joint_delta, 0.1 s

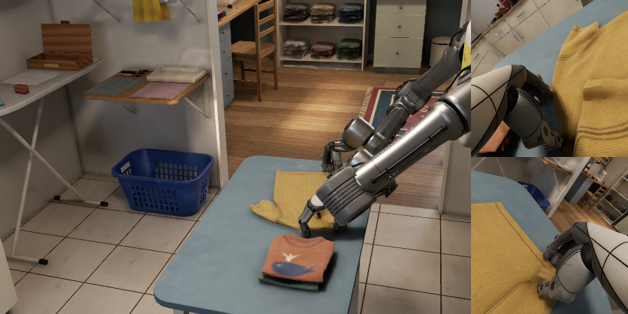R joints 28 42 -71 117 5 -108 129, 505 -235 821, 10 0 -99, 58 -82 6, 41, tips 14 21 134, 26 79 136, 6 77 136, -11 77 132. L joints 49 40 -100 122 10 -97 128, 471 121 816, 1 1 -100, -93 -36 -1, 64, tips 12 -10 134, 24 -91 135, 7 -91 135, -11 -92 131. Torso joints 806. Base. Camera 219 1484 1703, 32 -85 -42, -94 -32 -5

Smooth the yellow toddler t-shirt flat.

R500504502500501504498514t499491499i499505499m500506499r500507499 L499499497497495500501499t500499500i500500500m500500500r500500500
